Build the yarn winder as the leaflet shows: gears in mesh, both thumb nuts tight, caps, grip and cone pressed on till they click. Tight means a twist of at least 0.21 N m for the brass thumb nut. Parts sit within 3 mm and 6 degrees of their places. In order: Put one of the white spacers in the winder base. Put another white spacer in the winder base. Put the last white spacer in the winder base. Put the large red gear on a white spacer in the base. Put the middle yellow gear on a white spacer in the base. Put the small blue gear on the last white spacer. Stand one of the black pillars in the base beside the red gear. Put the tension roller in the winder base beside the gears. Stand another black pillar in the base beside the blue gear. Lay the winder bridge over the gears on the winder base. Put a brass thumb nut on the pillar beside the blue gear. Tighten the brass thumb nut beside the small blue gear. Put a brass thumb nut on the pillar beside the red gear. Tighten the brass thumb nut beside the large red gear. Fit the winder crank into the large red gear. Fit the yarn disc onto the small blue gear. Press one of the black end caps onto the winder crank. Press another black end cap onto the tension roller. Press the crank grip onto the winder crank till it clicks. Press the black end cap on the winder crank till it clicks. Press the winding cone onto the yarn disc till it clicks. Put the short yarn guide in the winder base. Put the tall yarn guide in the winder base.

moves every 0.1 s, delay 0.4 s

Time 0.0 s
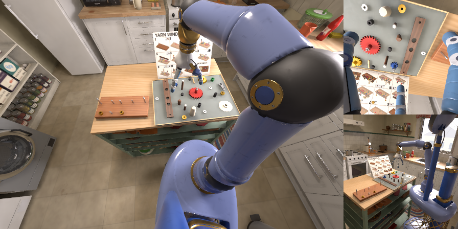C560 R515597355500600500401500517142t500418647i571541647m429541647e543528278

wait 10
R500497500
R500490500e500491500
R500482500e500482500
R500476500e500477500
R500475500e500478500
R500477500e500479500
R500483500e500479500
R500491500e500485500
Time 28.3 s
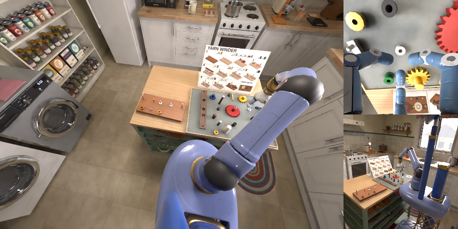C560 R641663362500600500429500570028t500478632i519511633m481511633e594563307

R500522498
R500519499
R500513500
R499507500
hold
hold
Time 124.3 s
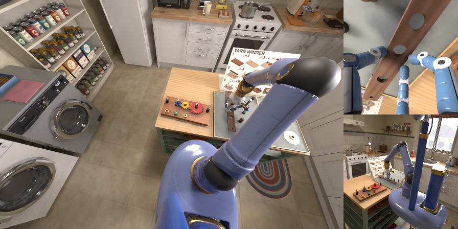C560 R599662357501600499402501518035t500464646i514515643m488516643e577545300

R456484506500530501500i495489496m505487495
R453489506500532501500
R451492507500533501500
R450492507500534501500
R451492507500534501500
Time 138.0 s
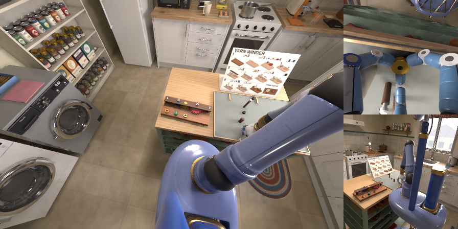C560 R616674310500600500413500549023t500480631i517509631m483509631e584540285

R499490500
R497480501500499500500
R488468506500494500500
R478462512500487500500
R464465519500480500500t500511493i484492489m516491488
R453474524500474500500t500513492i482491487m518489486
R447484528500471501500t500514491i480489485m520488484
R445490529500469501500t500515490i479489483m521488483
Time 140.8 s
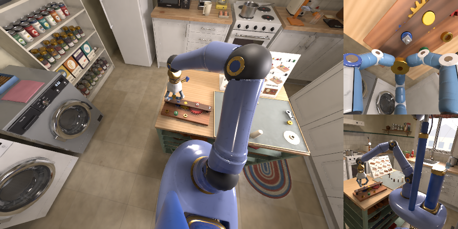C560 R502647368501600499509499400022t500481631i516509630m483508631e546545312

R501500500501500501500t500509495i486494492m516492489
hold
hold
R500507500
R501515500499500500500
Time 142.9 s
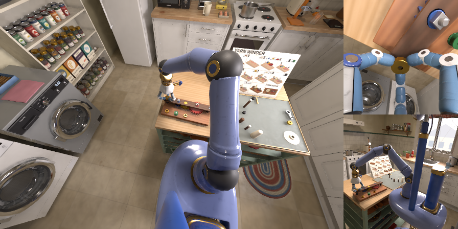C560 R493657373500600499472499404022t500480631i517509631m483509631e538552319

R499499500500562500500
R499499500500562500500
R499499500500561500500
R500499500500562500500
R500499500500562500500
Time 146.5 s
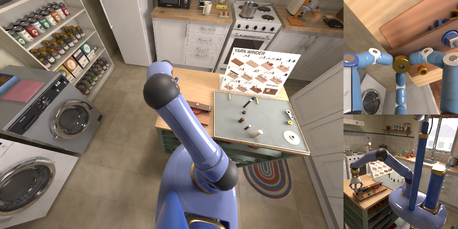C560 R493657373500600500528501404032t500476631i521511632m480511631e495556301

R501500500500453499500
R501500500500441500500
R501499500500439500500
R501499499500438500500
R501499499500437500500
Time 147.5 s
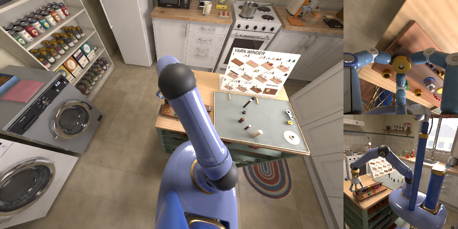C560 R493657373500600500600500506037t500474633i523514632m478513633e505552304

R500500501500438500500
R501499501500439500500
R501500500500439500500
R500500500499438500500
R499500500499438500500
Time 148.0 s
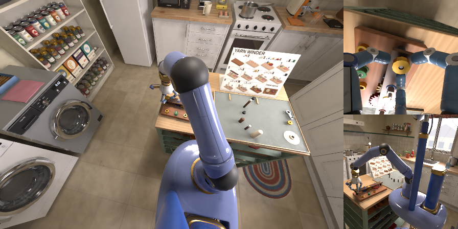C560 R493657373500600500547500588037t500474633i523514632m478513633e513549308

R500499500500439500500
R500499500500439500500
R500500500500438500500
R500500500500438500500
R500500500500438500500
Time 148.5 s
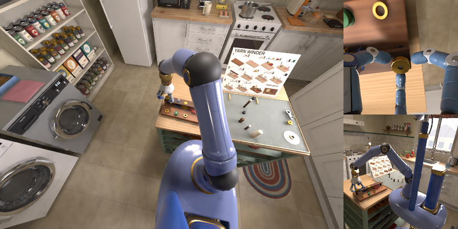C560 R493657373500600500433500574037t500474633i523514632m478513633e521549311

R500500499500438500500
R500500500500439500500
R500500500500439500500
R500500500500438500500
R500500500500437500500e512504506
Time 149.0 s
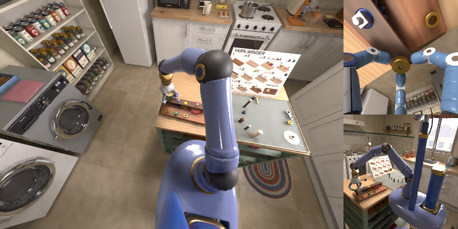C560 R493657373500600500404500472037t500474633i523514632m478513633e530550315

R500499500500438500500
R500500499500442500500t500503500i498499501m503498500
R501500500500464500500t500505500i496498501m505497500
R500500500500486500500t500505500
Rt500504500i496497500m505497500
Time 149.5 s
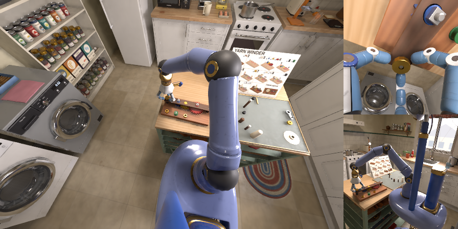C560 R493657373500600500484500401037t500474633i523514632m478513633e537552319

Rt500503500i495497500m505497500
Rt500498500i499499499m501500499
Rt500505496i490494493m509495493
Rt500512491i482490485m518490485
R500499500500504500500t500517488i477487480m523487480
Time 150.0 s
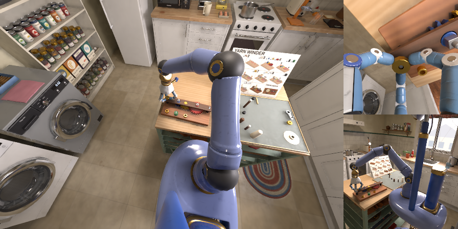C560 R493657373500600500528500404027t500479633i520512633m482510633e541554321

R500499500500524500500t500515490i478488482
R500498500500547500500i479489483m521487482
R500498500501560500500i478490484
R500498500501562500500t500514491
R500498500500562500500
R500498500500561500500
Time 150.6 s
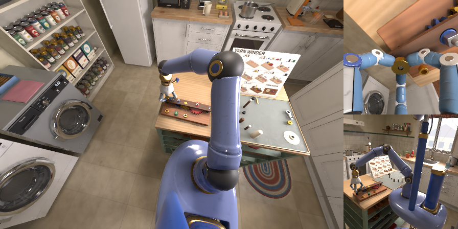C560 R493657373500600499514499401022t500481630i518508631m484509631e540554320

R500498500500562500500
R500498500500562500500
R500498500500562500500
R500498500500561500500
R500499500500562500500
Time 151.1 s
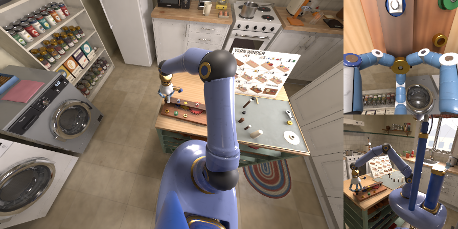C560 R493658373500600500425500434022t500481631i517508631m484509631e532551316

R500499500500562500500
R500498500500562500500i478491484m521487482
R500498500500562500500
R500499500500562500500
R500499500500562500500
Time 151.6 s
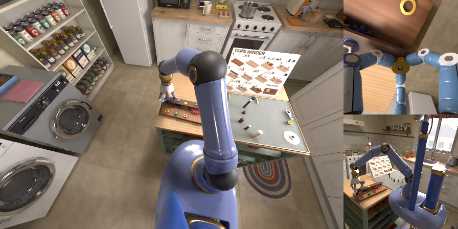C560 R493658373500600500413500549022t500481631i517508631m484509631e524549313

R500499500500562500500e482501491
R500499500500562500500
R500499499500562500500
R500499499501562500500
R500499499500561500500
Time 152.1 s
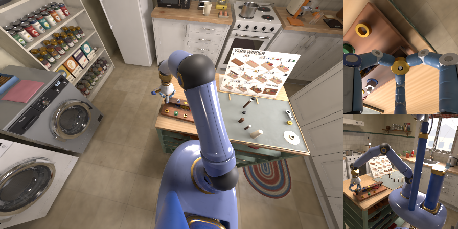C560 R493658373500600500506500600022t500481631i517509631m483509631e517550310

R500499500500562500500
R500499500500562500500
R500499500500562500500
R500499500500562500500
R500499500500562499500
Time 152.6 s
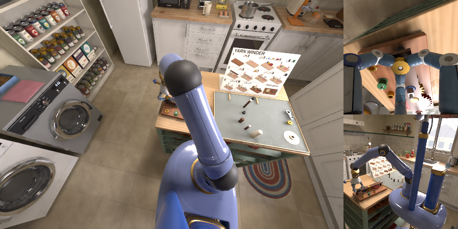C560 R493658373500600500592500538022t500481631i517509631m484509631e508551306

R500499500500562499500e480511492
R499499500500558500500
R499499500500537500500
R500499500500514500500
hold
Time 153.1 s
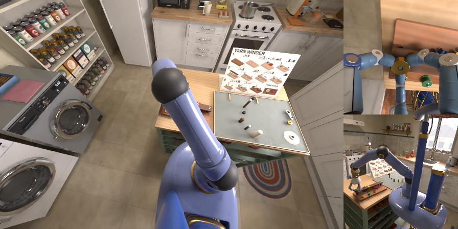C560 R493658373500600500574500433022t500481631i517509631m483509631e500554303

hold
Rt500511493i483493489m517489487
Rt500504498i493497497m507496497
Rt500499500i499500500m501500500
Rt500499500i501500500m499500500
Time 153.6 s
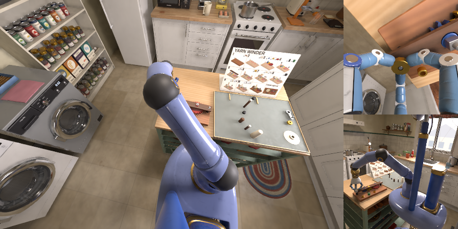C560 R493658373500600500527500404022t500481631i517509631m484509631e495557301

Rt500498499i501500499m499500499
Rt500498499i501500499m499501499
R500500500t500495500i503502499m496502499
Ri504503500m495503500
Rt500497502
Rt500499501m498502501
R500500500500496500500
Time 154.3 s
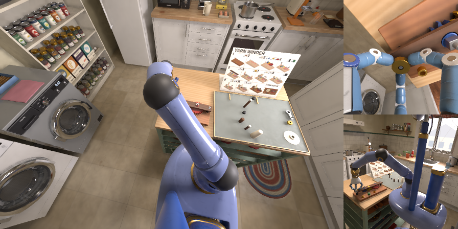C560 R493657373500600500528500404028t500477631i520511632m481510632e495557301

R500500500500475500500
R500499500500453500500
R501499500500441500500
R501500500500438500500
R500500500500438500500
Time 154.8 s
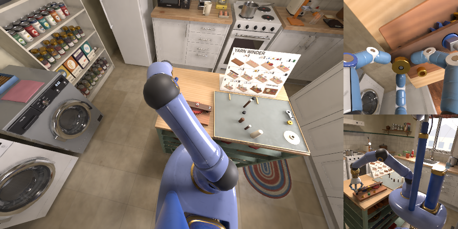C560 R493657373500600500534500406037t500474632i523513632m477513632e495557301

R500499500500438500500
R500499500500438500500
R501499500500438500500
R500499500500439500500
R500500499500438500500
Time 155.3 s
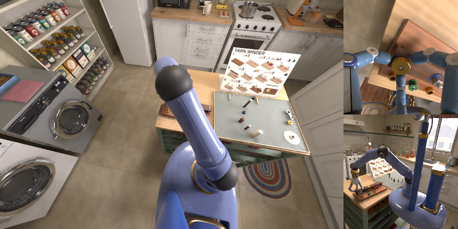C560 R493657373500600500599500484037t500474632i523513632m477514632e503553304

R500500500500438500500
R501499500500438500500e513497506
R501499500500438500500
R500500500500438500500
R500500500500438500500
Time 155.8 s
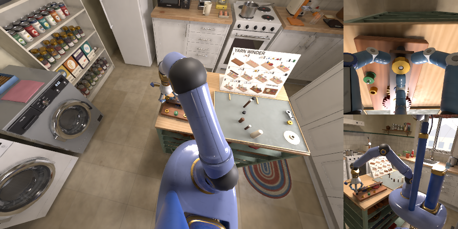C560 R493657373500600500566500575037t500474632i523513632m477514632e512550307

R500500500499439500500
R500499500499438500500
R500500500500438500500
R500500500500438500500
R500500499500439500500
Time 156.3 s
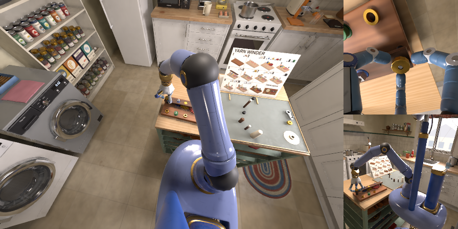C560 R493657373500600500451500587037t500474632i523513632m477514632e519549311

R500500500500439500500
R500500500500438500500
R500499500500438500500
R500499500500438500500
R501500499500438500500
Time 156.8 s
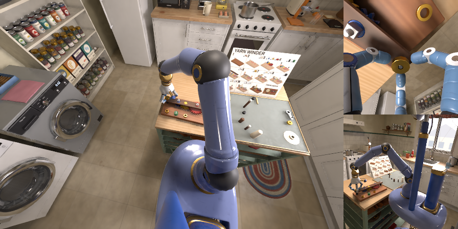C560 R493657373500600500400500494037t500474632i523513632m477514632e528550314

R501500500500438500500
R500500500500438500500e512505506
R500500500500442500500t500503500i498499500m502499500
R499500500500463500500t500506500i496498500m504497500
hold
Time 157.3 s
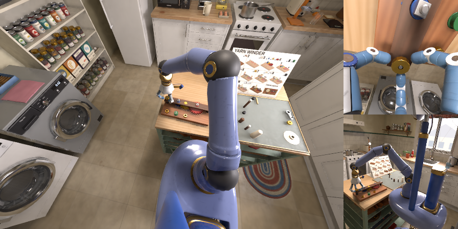C560 R493657373500600500462500407037t500474632i523513632m477514632e536552318

R500500499500498500500i496498500m504497500
Rt500502500i496498500m504498500
Rt500497500m504498500
Rt500499500i500499500m501500500
R500500500t500506496i491495494m509495493
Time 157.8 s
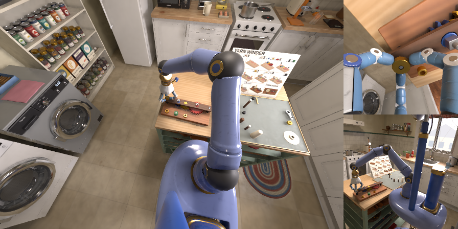C560 R493657373500600500528500404029t500479632i520512632m480511632e541554321

Rt500514492i483490487m518490486
Rt500517489i477488481m523487480
R500499500500504500500i479489483m522488482
R500498500500525500500t500515491
R500498500500548500500i479490484
R500499500501559500500
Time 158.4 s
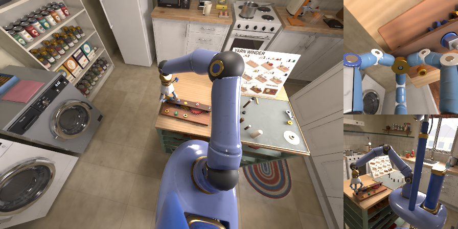C560 R493658373500600500528500404023t500481631i517509631m484509631e541554321

R500499500501562500500
R500499500500562500500
R500499500500561500500
R500499500500562500500
R500499500500562500500
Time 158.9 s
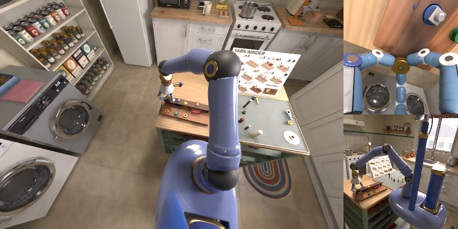C560 R493658373500600500461500408022t500481631i517508631m484510631e537552319

R500499500500562500500
R500499500500562500500
R500499500500562501500
R500499500500562501500i478491484m521486482
R500499500500562500500
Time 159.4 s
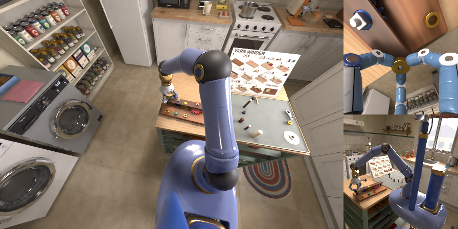C560 R493658373500600500400500495022t500481631i517508631m484510631e529550315

R500499500500562500500
R500499500500562500500
R500499500500562500500
R501499500500562500500e482502492
R501499500500562500500
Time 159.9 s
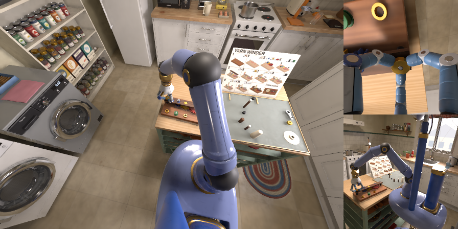C560 R493658373500600500452500588022t500481631i517509631m484509631e521549312

R500499500500562500500
R501499500500562500500
R500499500501562500500
R500499500501562500500
R500499499500562500500t500514490i479492484
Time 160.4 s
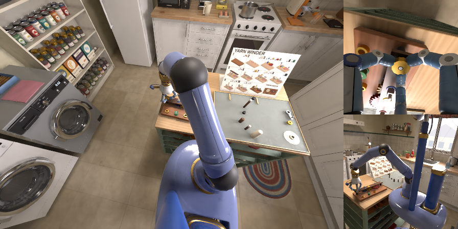C560 R493658373500600499558500581022t500481631i517509631m484509631e513550308

R500499499500562500500
R500499500500562500500
R500499499500561500500
R500499499500562500500e481510492
R500499499500558500500
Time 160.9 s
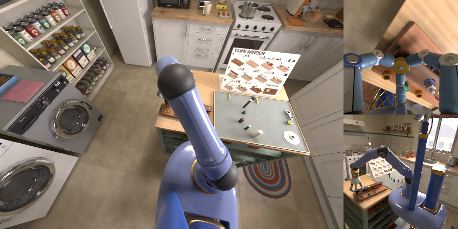C560 R493658373500600500598500483022t500481631i516509631m483509631e505552305

R500499500500537500500
R500499500500514499500
hold
hold
Rt500511493i483493489m517490488
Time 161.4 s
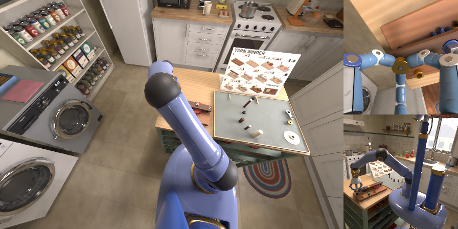C560 R494658373499600500533500406022t500481631i516510631m483509631e496556301

Rt500504498i494497497m507496497
Rt500499500i500500501m501500500
Rt500499500i501500500m499500500
Rt500498499i501501499m499500499
Rt500498499i501501499m499501499
Rt500495500i503502499m496502499
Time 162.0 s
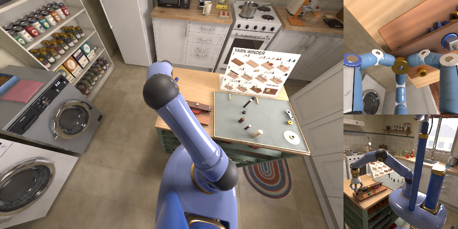C560 R493658373500600500528500404023t500481631i517510631m483510632e495557301

Ri504503500m495503500
Rt500497501i504502501m496502501
Rt500499501i502501501
R500500500500496500500i501500501m500500501
R500500500500475500500
R500500500500453500500
R500499500500441500500
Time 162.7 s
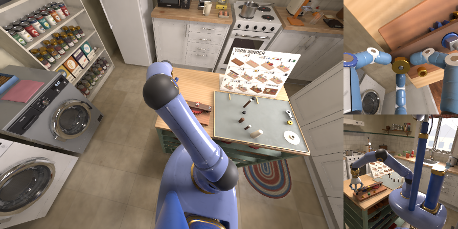C560 R493658373500600500528500404035t500475631i521513631m478513632e495557301

R500499500500438500500
R500499500500438500500
R501500500500439500500
R501499499500438500500
R501499500500437500500
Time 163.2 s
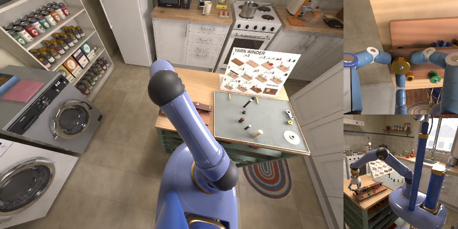C560 R493658373500600500575500434037t500474632i523513632m477513633e499555303

R500499500500438500500
R500500500500439500500
R500500500500439500500
R500500500499438500500
R500500500499438500500e513498506
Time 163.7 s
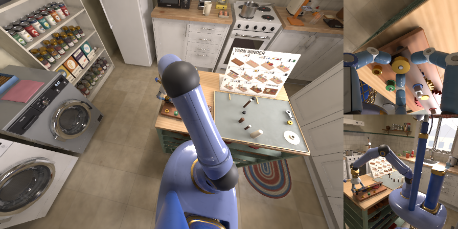C560 R493657373500600500592500539037t500474632i523513632m477513633e508551306

R500499500500438500500
R500499499500438500500
R501500500500438500500
R501500500500438500500
R500500500500438500500
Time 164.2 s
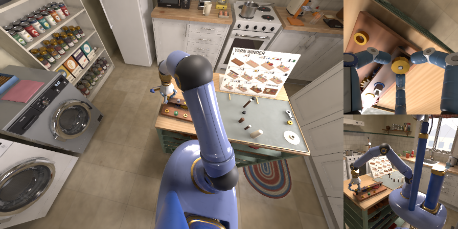C560 R493658373500600500505500600037t500474632i523513632m477513633e516549309

R500499500500438500500
R500500500500438500500
R500500500500439500500
R500500500500439499500
R500500500500438499500
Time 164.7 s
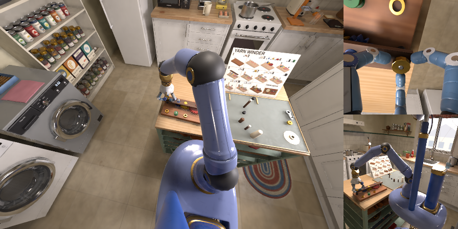C560 R493658373500600500412500548037t500474632i523513632m477513633e524549313

R500500500500438500500
R500500500500438500500
R501500500500438500500
R500499499500438500500
R500500499500442500500t500503500i498499500m503499500
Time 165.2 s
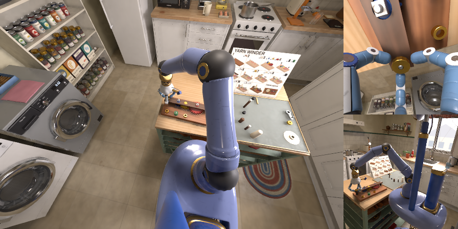C560 R493658373500600500419500442037t500474632i523513632m477513633e533551317

R500500500500463500500t500505500i496498500m505498500
R500500500
R500499500500498500500t500503500i496498500m504497500
Rt500503500i496498500m504497500
Rt500498500i496498500m500500499
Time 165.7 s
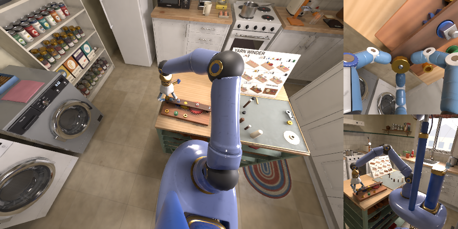C560 R493657373500600500516500401036t500475632i523513632m478513633e541554321

Rt500501499i496498498m505497497
Rt500509494i488493491m514492490
Rt500513492i483490487m518489486
R500500500t500511493i484491488m517490487
R500499500500504500500t500510494
R500499500500525500500i485493489e490495495
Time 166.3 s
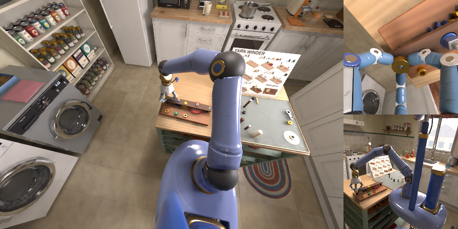C560 R493657373500600500528500404026t500478632i518510633m482510633e542554321

R500499500500548500500
R500499500500560500500t500511494i483493489m518490487
R500499500500562500500t500512493i481491487m519488485
R500499500500562500500t500514491i479490484m521487482
R500499500500562500500t500515490i478490483m522486481
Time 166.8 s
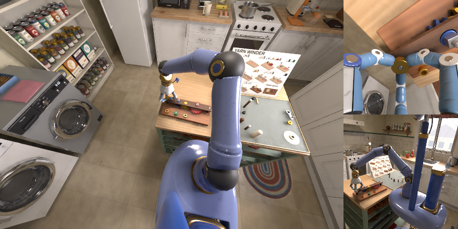C560 R493658373500600500522500403022t500481631i517508631m483510632e540554320

R500499500500562500500
R500499500500562500500
R500499500500562500500
R500499500500562500500
R500499500500562500500
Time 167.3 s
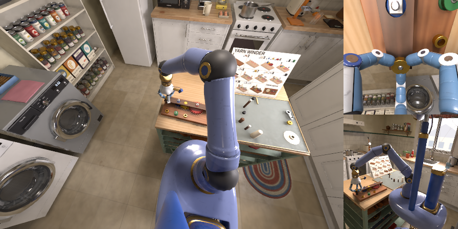C560 R493658373500600500418500442022t500481631i517508631m484510632e532551317

R500498501500561500500
R500498501500562500500
R501499500500563500500
R501499500500562500500
R501499500500562500500
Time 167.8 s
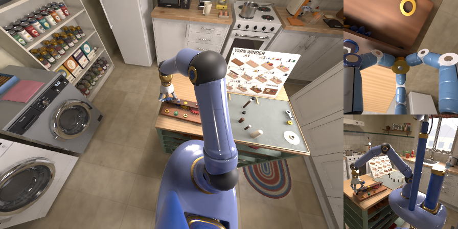C560 R493658373500600500413500549022t500481631i516508631m484510632e524549313

R501499500500562501500i478492484e482501492
R501498500500562500500
R501498500500562500500
R501499500500562500500
R501499499501561500500
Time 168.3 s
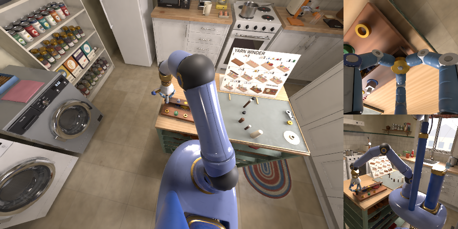C560 R493658373500600500495500600022t500481631i517508631m484510632e517550310

R500499499500562500500
R500499499500562500500
R500498499500562500500
R500499499500562500500
R500499499500562500500
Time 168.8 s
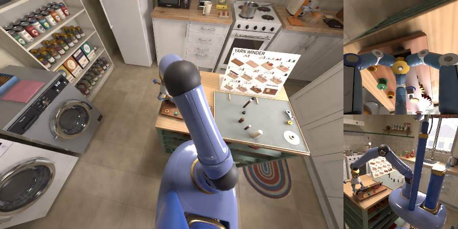C560 R493658373500600500592500538022t500481631i516509631m484510632e508551306

R500499499500562500500
R500499500500558500500
R500498500500537500500
R499498500500514499500
hold
